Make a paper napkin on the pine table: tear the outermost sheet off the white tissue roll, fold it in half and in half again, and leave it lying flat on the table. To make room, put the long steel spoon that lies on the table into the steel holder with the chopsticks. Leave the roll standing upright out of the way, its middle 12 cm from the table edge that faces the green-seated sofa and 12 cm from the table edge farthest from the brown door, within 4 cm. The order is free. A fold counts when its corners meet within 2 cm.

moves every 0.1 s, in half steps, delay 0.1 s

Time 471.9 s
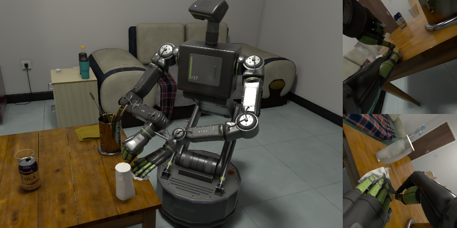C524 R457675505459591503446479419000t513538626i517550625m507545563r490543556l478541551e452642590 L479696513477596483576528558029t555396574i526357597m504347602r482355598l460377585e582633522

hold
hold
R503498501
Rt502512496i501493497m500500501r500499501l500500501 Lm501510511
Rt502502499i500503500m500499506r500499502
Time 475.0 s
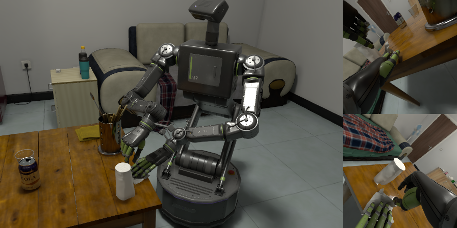C524 R462663492479597486441476423012t515528624i515566626m507543574r490540566l478540559e454639584 L479696513477596483576528558029t555396574i526357597m504347602r482355598l460377585e582633522

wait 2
Lm501510509
L504506502
L503504505
L503504512
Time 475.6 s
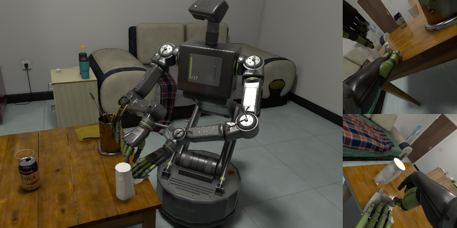C524 R462663492478597486441476423012t515528624i515566626m507543574r490540566l478540559e454640584 L479696513478596483576528558029t555396574i526357597m504347602r482355598l460377585e582633522

L502504515
L500504519m502509509
L499504522
L499504522m502508509
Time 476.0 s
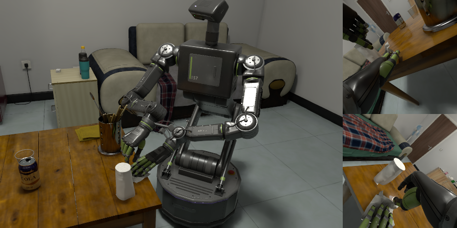C524 R462663492478597486441476423012t515528624i515566626m507543574r490540566l478540559e454640584 L479696516478596483576528558028t555396574i526357597m504348602r482355598l460377585e581634523

L500504519
L500504519
L500504519m502508508
L499504517
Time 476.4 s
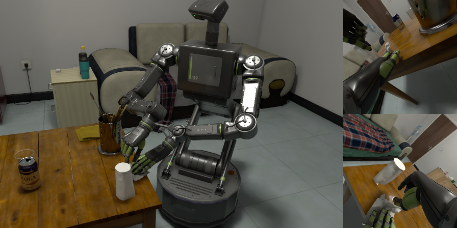C524 R462663492478597486441476423012t515528624i515566626m507543574r490540566l478540559e454640584 L479695519478596483576528558029t555396574i526357597m504347603r482355598l460377585e581635524

L500504512m503507507
L503504508
hold
L502504503m502506506
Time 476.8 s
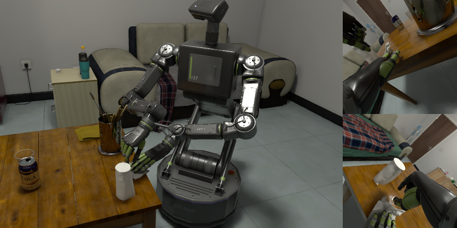C524 R462663492478597486441476423012t515528624i515566626m507543574r490540566l478540559e454640584 L479695521478596484576528558028t555396574i526357597m505348603r482355598l460377585e580635524

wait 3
Lm501506506
hold
L503506501m501505505
hold
L504506502
L501506502
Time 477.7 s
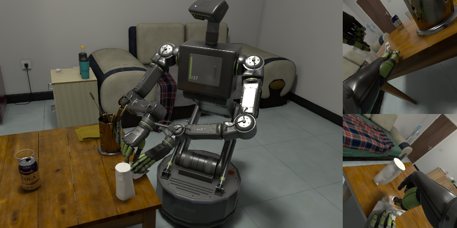C524 R462663492478597486441476423012t515528624i515566626m507543574r490540566l478540559e454640584 L479696521478596484576527558029t555396574i526357597m505347602r482355598l460377585e580636524

L501506502
L503506501
L503506501
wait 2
R500502500502502499500
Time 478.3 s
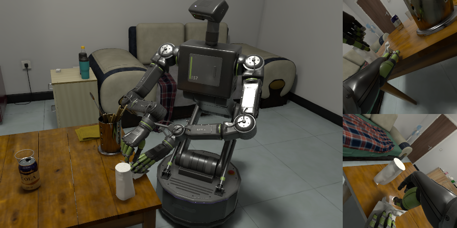C524 R462663492478597486441476423012t515528624i515566626m507543574r490540566l478540559e454640584 L478696521478596483576528558029t555396574i526357597m505346601r482355598l460377585e580636524

R500506500501506497500 L503506501m500507507
R502512499501508494500 L503508501
R503520501504512491500
R500526500504516488500 Lm500507508
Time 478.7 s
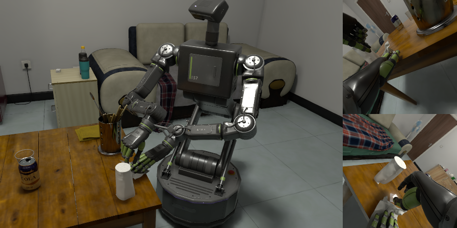C524 R462665492481597488436479426012t515528624i515566626m507543574r490540566l478540559e455640584 L478696521478596483576528558029t555396574i526357597m505346601r482355598l460377585e580636525

R500530500503518486500
R502528499503516489500
R500522500502514492500e509500492 Lm500508509
R500514500500510493500 L503508501
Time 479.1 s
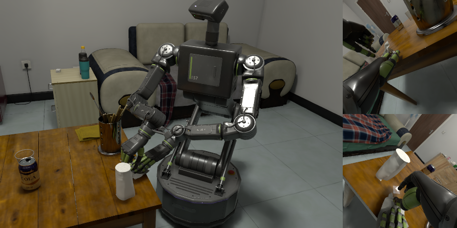C524 R463672492489599493426487434012t515528624i515566626m507543574r490540566l478540559e459642582 L478696521477596483576528558030t555396574i526357597m505346601r482355597l460377585e580636525

R500506500501506494500
hold
R500498500
hold
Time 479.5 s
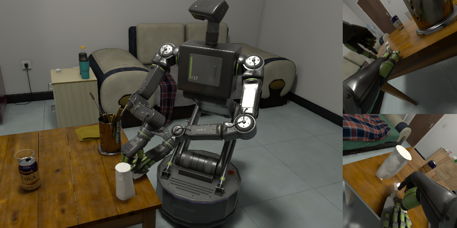C524 R463673492492599494423490437012t515528624i515566626m507543574r490540566l478540559e460641581 L478696521477596483576528558030t555396574i526357597m505345601r482355597l460377585e580636525

L504508502
R500500500
R500504500
R500510500 Li501500501
R500518500 L503508501
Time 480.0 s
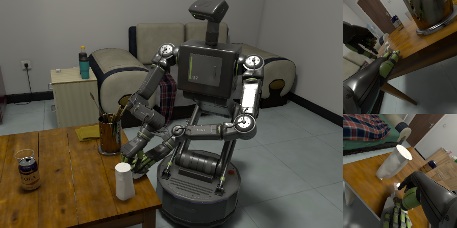C524 R463674492492599494423490437012t515528624i515566626m507543574r490540566l478540559e460642581 L478696521477596483576528558030t555396574i526357596m504345601r482355597l460377585e580636525

R500522500 Lm500509509
R502518499498500501500
R500512500 Lm500510509
R500506500 Lm500511510
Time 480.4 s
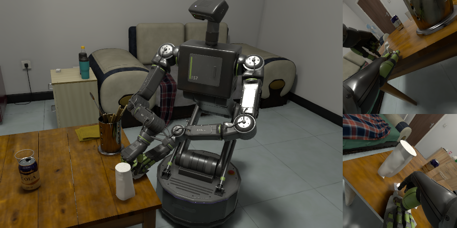C524 R463679491491599494423489437012t515528624i515566626m507543574r490540566l478540559e461643582 L478696521477596483576529558030t555396574i527357597m504345600r482355597l460377585e580636525

L504508502m500511511
Li499500500
hold
Lm500511512
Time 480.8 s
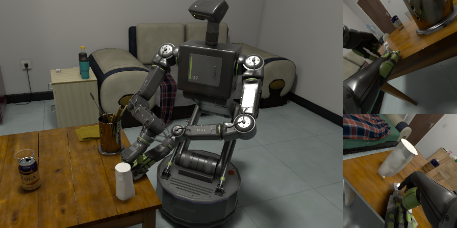C524 R462679491491599494423489437012t515528624i515566626m507543574r490540566l478540559e461643582 L478696521477596483576528558030t555396574i527357597m504346600r482355597l460377585e580636525

hold
Ri500498499 Li501500500m500512512
Rt500504500i501494499
Ri500495500 Lm500512512
Rt499504500
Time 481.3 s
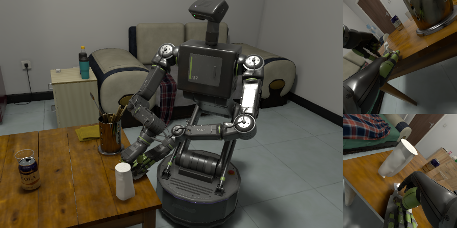C524 R462679491491599493423489437008t515530624i516562625m507543574r490540566l478540559e461643582 L478696521477596483576529558030t555396574i527357597m504346601r482355597l460377585e580636525

Rt499503500i500496500 Lm500512512
Rt500503500i501495500
Rt500504500i500495500
Rt500504500i500495500 Lm500513512
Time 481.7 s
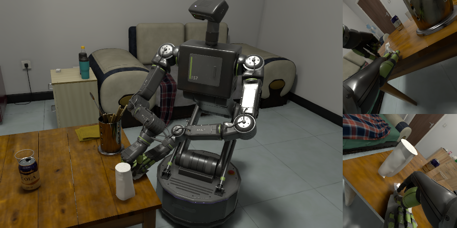C524 R462679491491599493423489437001t515534624i516557626m507543574r490540566l478540559e461643582 L478696521477596483576529558030t555396574i527357597m504346601r482355597l460377585e580636525

Rt500504500i501495500
Rt500504500i501495499 Lm500513513
Rt500504500i501494499
Rt500504500i500498500
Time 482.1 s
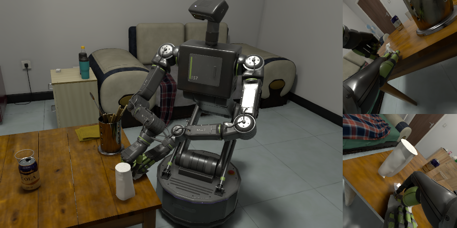C524 R462679491491599493423489437000t515538624i517551625m507543574r490540566l478540559e461643582 L478696521477596483576529558030t555396574i527357597m504346601r482355597l460377585e580636525

Lm501513513
Rt501506498i501494498m500500499r500500499l501500500
Rt501510497i502490497m500500497r500500497l501500498
Rt501511496i502490496
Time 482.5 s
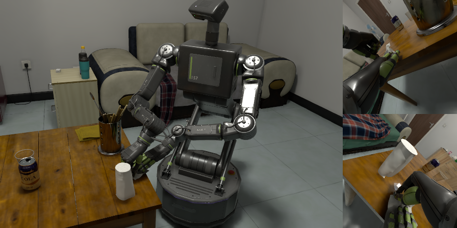C524 R462679491491599493423489437000t515539625i517550625m507543574r490540566l479540559e461643582 L478696521477596483576529558030t555396574i527357597m504346602r482355597l460377585e580636525

Rm500500497r500500497l501500497 Lm501513512
Rt501511497m500500497r500500497
Rm500500497r500500497l500500498
Rm500500497r500500497l500500498 L504508502
Rm500500497r500500497l500500498
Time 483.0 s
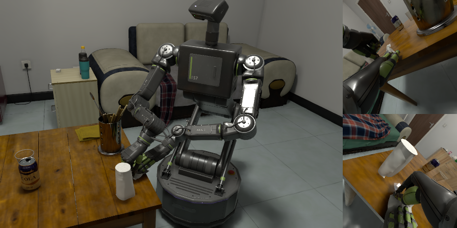C524 R462679491491599493423489437000t515541625i518550625m507543569r490540561l479540556e461643582 L478696521477596483576529558029t555396574i527357597m505346602r482355597l460377585e580636525

Rm500500497l500501498
Rm500500497r500501498l500501498 Lm500513512
Ri501491497r500501498l500501498
Rm500501498l500501498 L505510504
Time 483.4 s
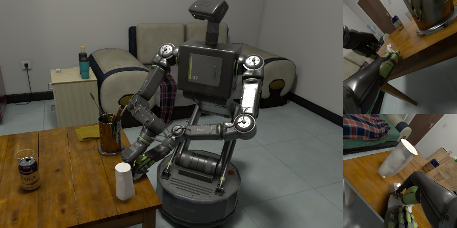C524 R462679491491599493423489437000t515541625i518551625m507543565r490540558l479541553e461643582 L478696521477596483576529558029t555396574i527357597m505347602r482355597l460377585e580636525

Rr499501499
Rt501508497i501492497m500501499r499502499
Rt501507498i501493498m500500501r500501501l500500501 L505508504
Rt501504499i500498499m500500503r500500503l501499503
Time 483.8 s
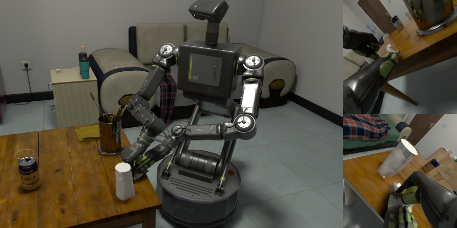C524 R462679491491599493423489437000t515541625i517550625m507544563r490542556l478542551e461643582 L478696521477596483576529558029t555396574i527357597m504347602r482355597l460377585e580636525

Rt500504499i499500500m500499506r500499505l501498505
Rt501511497i501491497m500500504r500499503l501499503
R503496501m500500499r500501499l500500499
R503492501t501505498i501495498m500501498r500501498l500501498
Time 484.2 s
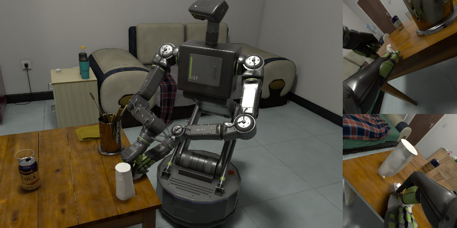C524 R462679491491599493423489437000t514541625i517552626m507544568r490541561l479540555e461643582 L478696521477596483576528558029t555396574i527357597m504347602r482355597l460377585e580636525

R506488501t501504499i500497499m499500500r499500500l501500500 Lm501512512
R507484503499500498500t501503499i500498500m500500503r500499502l501499502
R507486503t501502499i500501500m500499505r500499504l500499504
R504490502t501506498i501497499
